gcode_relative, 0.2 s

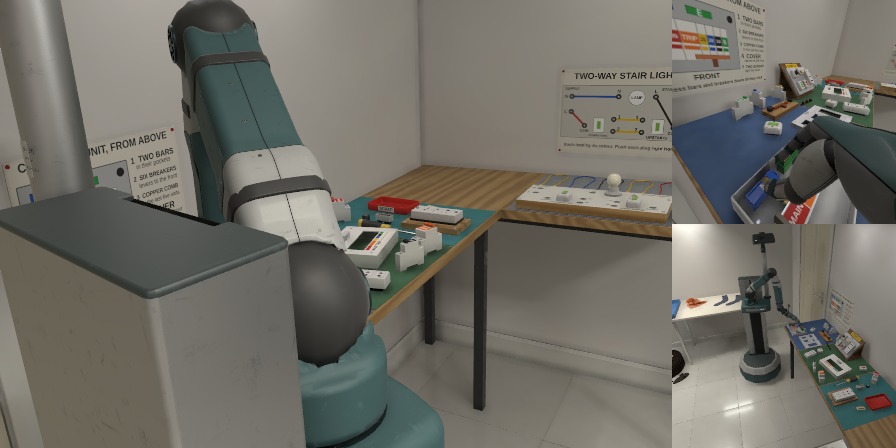R 228 478 74, -27 55 -79, 88 48 4, 20, tips 14 22 124, 15 71 126, 6 44 74. Base. Camera -271 -381 586, 67 68 -31, 70 -72 -6

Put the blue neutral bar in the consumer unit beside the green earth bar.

G91 G1 X0.7 Y-1.1 Z-0.3 A1.3 B2.7 C-2.6 S20.1
